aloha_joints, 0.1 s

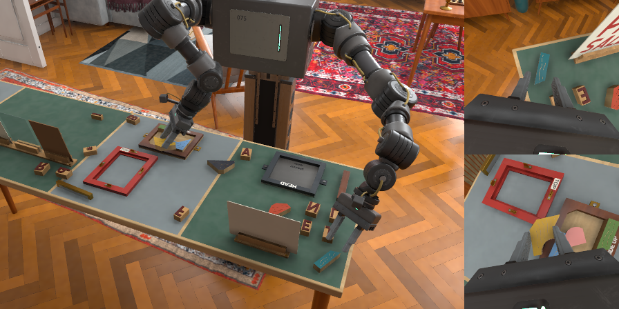R joints 110 -2 -137 117 -75 -7 81, 490 -223 73, 31 -50 -81, -85 -52 -1, 44. L joints 72 40 -60 47 -62 -3 -124, 744 403 62, 50 -31 -81, -53 -85 0, 43. Torso joints 724. Base. Camera 1553 367 959, -74 -24 -62, -31 95 0
[1.249, 0.691, -1.054, 0.824, -1.075, -0.056, -2.168, 0.39, 1.925, -0.037, -2.390, 2.039, -1.302, -0.126, 1.413, 0.40, 0.724, 0.000, 0.000, 0.000]

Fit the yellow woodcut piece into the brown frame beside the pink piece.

[1.248, 0.690, -1.055, 0.823, -1.073, -0.056, -2.169, 0.39, 1.928, -0.026, -2.414, 2.027, -1.291, -0.031, 1.518, 0.35, 0.726, 0.000, 0.000, 0.000]
